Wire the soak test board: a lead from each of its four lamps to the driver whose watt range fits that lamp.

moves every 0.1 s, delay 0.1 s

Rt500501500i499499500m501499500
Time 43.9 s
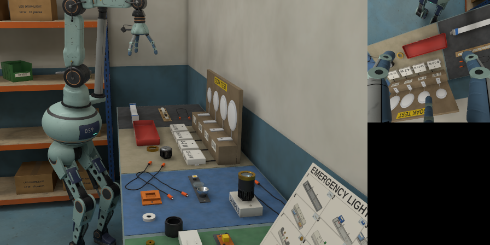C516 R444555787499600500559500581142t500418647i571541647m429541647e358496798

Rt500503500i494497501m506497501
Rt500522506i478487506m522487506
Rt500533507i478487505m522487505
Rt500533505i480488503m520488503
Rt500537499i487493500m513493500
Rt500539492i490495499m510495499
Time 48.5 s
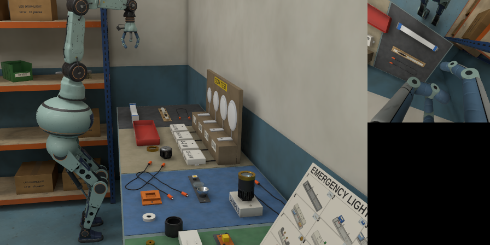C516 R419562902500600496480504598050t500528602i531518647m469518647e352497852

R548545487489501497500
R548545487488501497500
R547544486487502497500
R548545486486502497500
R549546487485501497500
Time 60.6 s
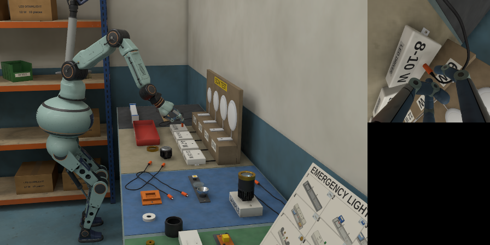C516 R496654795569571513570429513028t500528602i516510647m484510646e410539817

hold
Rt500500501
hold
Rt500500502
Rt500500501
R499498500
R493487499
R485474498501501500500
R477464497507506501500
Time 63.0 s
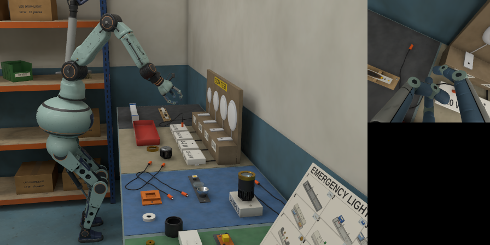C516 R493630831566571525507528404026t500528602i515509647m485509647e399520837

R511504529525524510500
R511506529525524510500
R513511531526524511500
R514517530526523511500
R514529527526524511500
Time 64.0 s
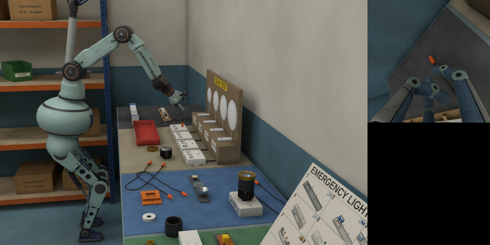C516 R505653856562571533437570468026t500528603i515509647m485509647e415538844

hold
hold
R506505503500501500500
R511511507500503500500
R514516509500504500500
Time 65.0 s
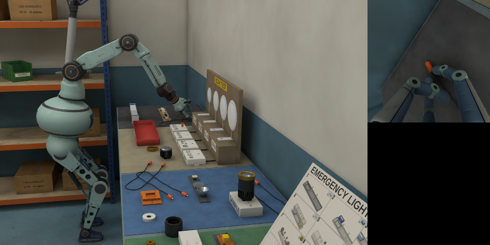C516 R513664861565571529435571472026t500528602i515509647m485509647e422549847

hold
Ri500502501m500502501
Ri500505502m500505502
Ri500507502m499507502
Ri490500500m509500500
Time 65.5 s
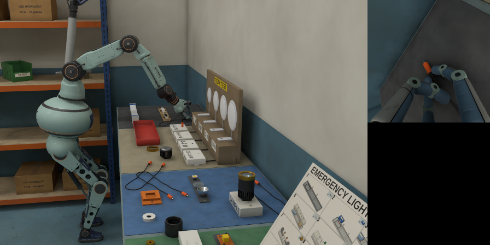C516 R513665861565570529435571472025t500528602i515507646m485507647e422549847

Ri483495493m518494493
Ri484495493m517494493
Ri491499496m510499496
Ri492501497m508502497
hold
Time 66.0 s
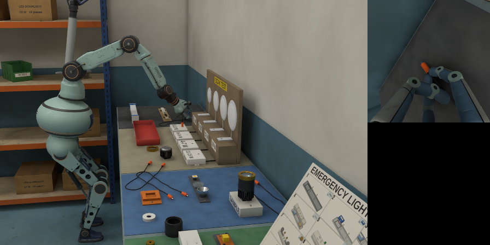C516 R513665861565571529435571472015t500528603i509504645m492504645e422550847

R500501500
hold
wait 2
R498486497
R495472494499500501500
R492467490499497502500
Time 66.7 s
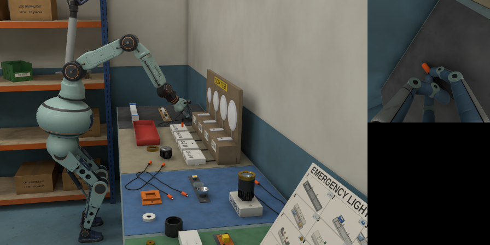C516 R512660859564571528435570472017t500528602i509505646m492506646e420545847

R490468487498494504500
R490472486498492506500
R491475486497490507500
R490476486496488507500
R490476485495487508500
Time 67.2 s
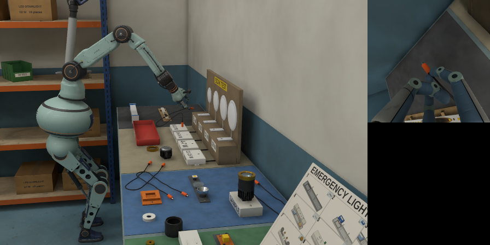C516 R506644852552578534434562458017t500528603i509506646m492506646e412534842

R490472482493484510500
R488470476490480512500
R488468469487475514500
R489468464484472515500
R492472461482471514500
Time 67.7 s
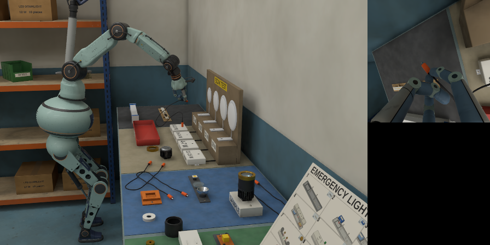C516 R500628837520593530447536423017t500528602i509506646m492506646e411532837

R494476459481470512500
R497481459480470509500
R500484458478470507500
R505488459478470504500
R510491461478470502500
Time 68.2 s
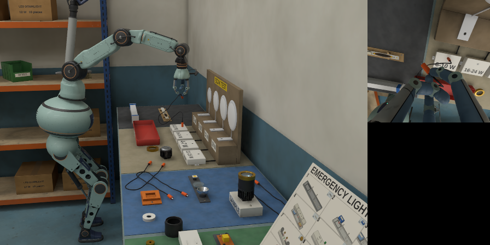C516 R498618813497600495495495400017t500528603i509506646m492506646e416540835

R514493461478470500500
R519495460478469498500
R524498461478469495500
R529501460478469492500
R532505459480469490500
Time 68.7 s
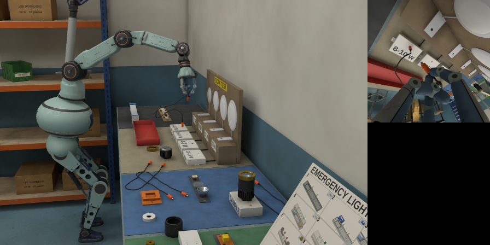C516 R510615790517590459544456422017t500528602i509506646m492506646e416541835

R535510456482469489500
R534520456485472488500
R532530458488476488500
R524534467492484492500
R515530478496493496500
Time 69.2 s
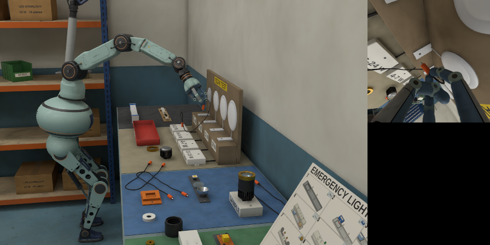C516 R528625767552573455561432460017t500528603i509506646m492506646e419549825

R508519490
R503507498
hold
hold
hold
hold
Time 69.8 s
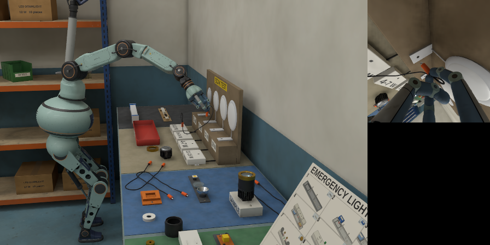C516 R530630765554571455561430462017t500528602i509506646m492506646e420554823

hold
hold
hold
R502506500
R503511500
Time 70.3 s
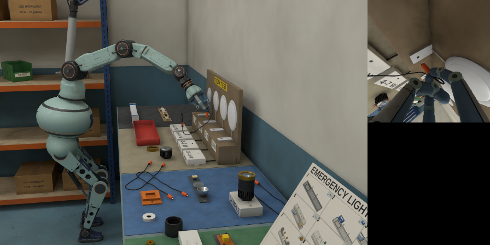C516 R530631765554571455561430462017t500528602i509506646m492506646e421555822

R502511500
R501506500
R500505500
R500505500501500499500
R499505500503504497500
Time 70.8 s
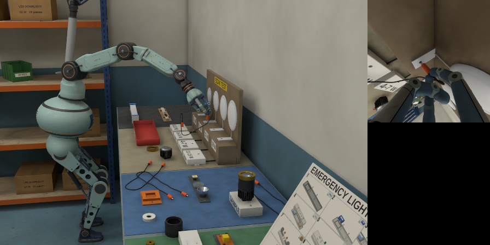C516 R531635765554571455560430461017t500528602i509506646m492506646e421558822

R497504500504507496500
R497504501503505497500
hold
R500502500
hold
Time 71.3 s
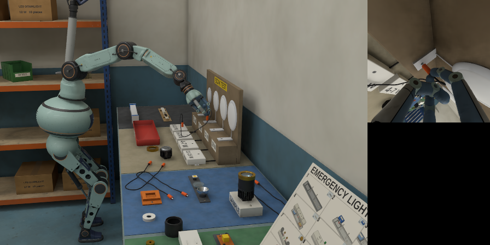C516 R530636765554570454554429455018t500528602i509507646m492508646e421557822

hold
hold
R500504500
R499506501
R499507501
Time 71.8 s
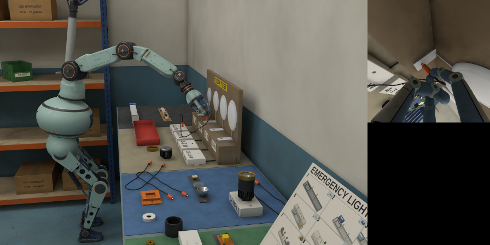C516 R530636765554570454554429455019t500528602i509508646m492509646e421557822

R499508501
R499510501
R498510501
R498511500
R499511500
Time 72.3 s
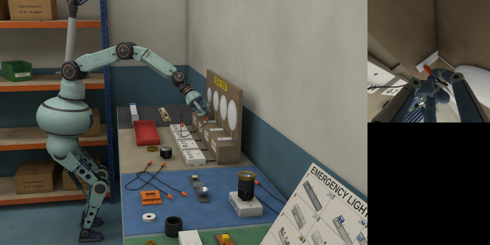C516 R529638765555570454554428455022t500528602i509511646m492512646e421557823

R499511500501500501500t500500499
hold
Rt500500501
Rt500500501
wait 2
R501503499
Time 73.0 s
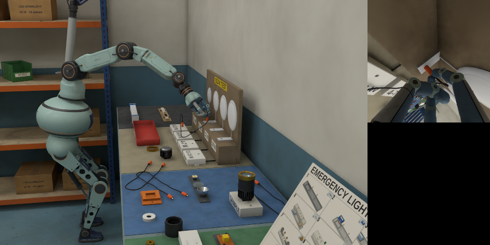C516 R529639766555570454553429455022t500528603i509511646m492512646e421557823

R501499498
R501497498
R501497498
R501497499t500500499
Ri492499497m507500497
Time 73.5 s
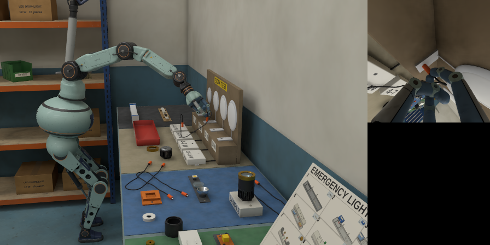C516 R530638765554571455554429455017t500529602i509506646m492507646e421557822

R500499500i492500497
Rt500500501
Ri506503500m492504500
Ri510505500m491505499
Ri509505499m491505499
Rt500500499m494503500
Rt500500498i500500501m499499501
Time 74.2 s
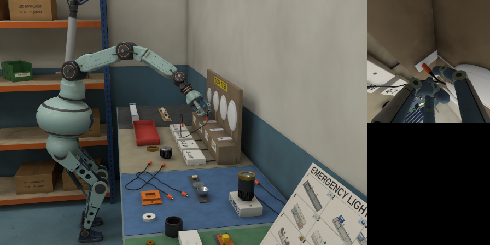C516 R530637765554571455554429455029t500529603i517510645m484511645e421557822

Ri498498501
Ri497498501m502497501
Rt500500501
hold
hold
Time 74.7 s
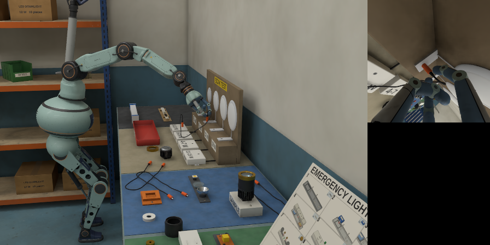C516 R530637765554571455554429455027t500529602i515509646m485509646e421557822

R494487505
R487472511
R479457518501501502500
R472451524503502504500
R468452532506504507500
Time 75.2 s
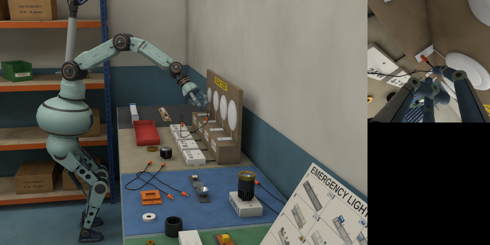C516 R521621772552573455555431453026t500529602i515509646m485509646e414539828

R464459539509507510500
R463468547511508512500
R463477551513509513500
R464482553514509513500
R463484554515509513500
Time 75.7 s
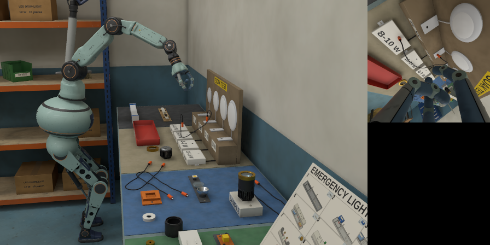C516 R501605797530589465558454433026t500529602i515509646m485509646e401521839

R463485555516510512500
R463485555516509512500
R463485555514508511500
R465487551512507509500
R471489543510505506500
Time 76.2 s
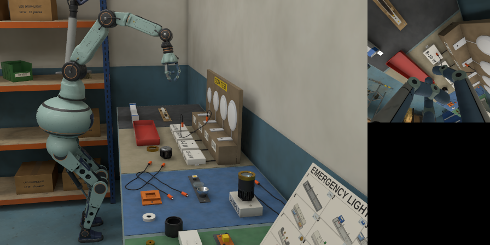C516 R480597827509599486552483416026t500529602i515509646m485509646e390512847

R479492531507503504500
R488496518
hold
R500500501
hold
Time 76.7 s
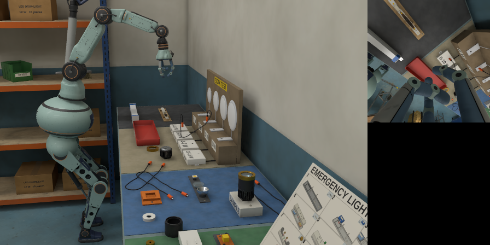C516 R474595835505599491550490414026t500529602i515509646m485509646e386509849

hold
R500500500500501500500 B500499500
B500498500
B500496500
B500494500
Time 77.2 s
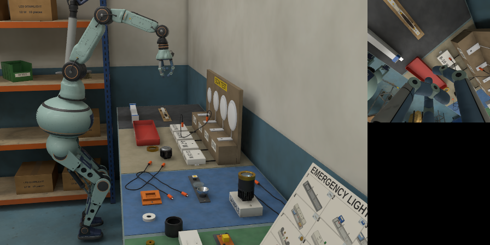C516 R474595835505599491550490414026t500529602i515509646m485509646e387509848

B499492500
B499491500
B499490500
B499488500
B499486500
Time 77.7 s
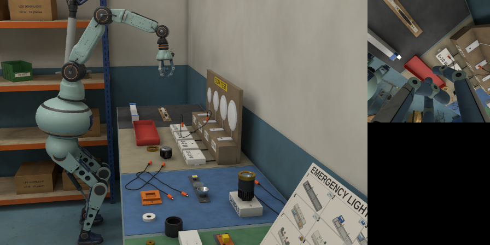C516 R474595829505599491550490414026t500529602i515509646m485509646e387509843

B499484500
B499483500
B499482500
B499481500
B498479500
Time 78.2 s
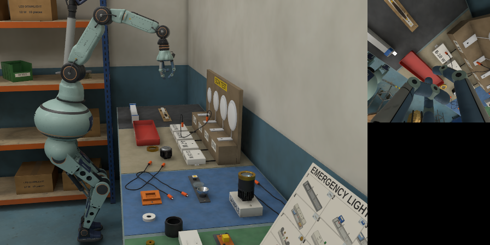C516 R476595820505599491550490414026t500529602i515509646m485509646e388509833

B498477500
B498476500
B498474500
B498474500
B498472499
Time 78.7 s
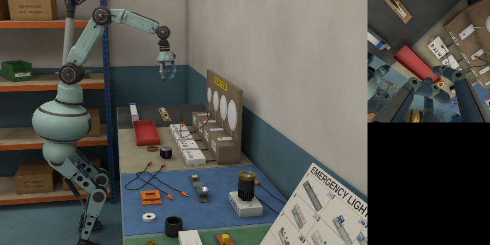C516 R477595807505599491550490414026t500529602i515509646m485509646e390509820

B498471499
B498469500
B498469500
B498468500
B498467500
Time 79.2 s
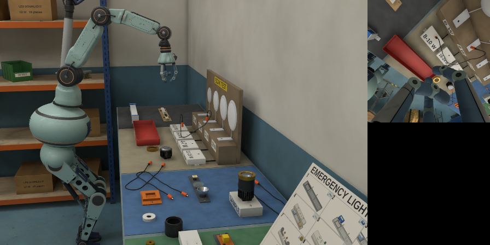C516 R479595790505599491550490414026t500529602i515509646m485509646e392509803

B497465500
B497465500
B497465500
B498463500
B498462500
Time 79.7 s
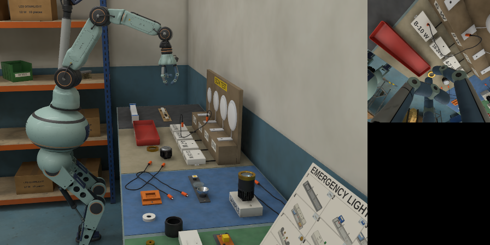C516 R482594771505599491550490414026t500529602i515509646m485509646e395509783

B497462500
B497462500
B497461500
B497461500
B497460500
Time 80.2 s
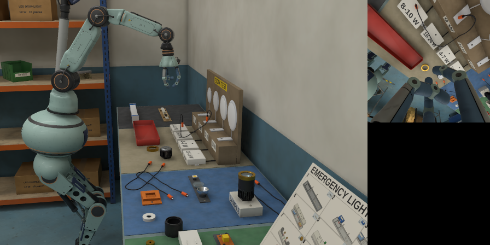C516 R484595749505599491550490414026t500529602i515509646m485509646e397509762

B497459500
B497460500
B497460500
B497460500
B497459499
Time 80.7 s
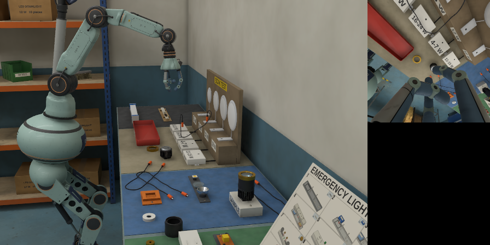C516 R487595727505599491550490414026t500529602i515509646m485509646e400509740

B497460499
B497459500
B497459500
B497460500
B497460500
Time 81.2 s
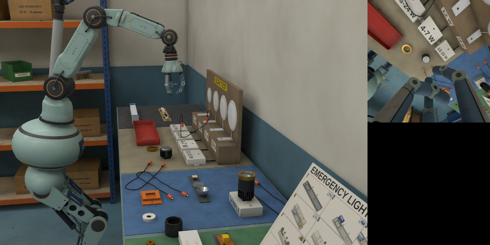C516 R490595704505599491549490414026t500529602i515509646m485509646e403509718

B497460500
B498462500
B498462500
B497462500
B497463500
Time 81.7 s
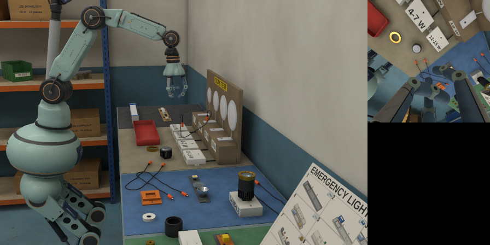C516 R493595683505599491549490414026t500529602i515509646m485509646e405509696

B497464500
B497465500
B498464500
B498465500
B498466500
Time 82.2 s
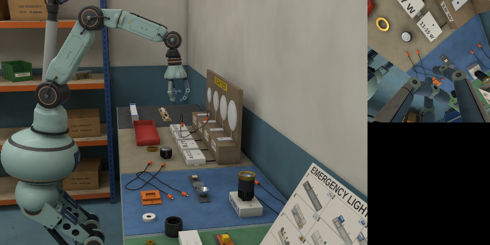C516 R495595663505599491549490414026t500529602i515509646m485509646e408509677

B497468500
B497468500
B498470500
B498470500
B498472499
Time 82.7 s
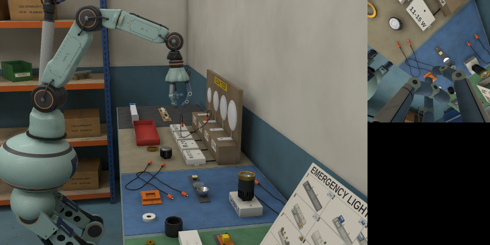C516 R497595646505599491549490414026t500529602i515509646m485509646e410509660

B498474499
B498475500
B498476500
B499477500
B499478500
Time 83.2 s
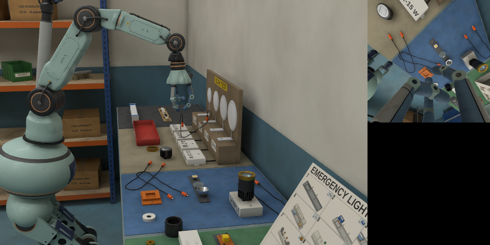C516 R499595632505599491549490414026t500529602i515509646m485509646e412509646

B498480500
B498482500
B499483500
B499484500
B499485500
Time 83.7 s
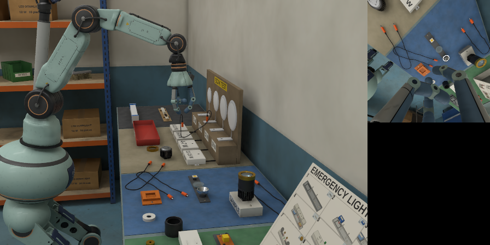C516 R500595623505599491549490414026t500529602i515509646m485509646e413509636

B499487500
B499489500
B499491500
B500493500
B500494500
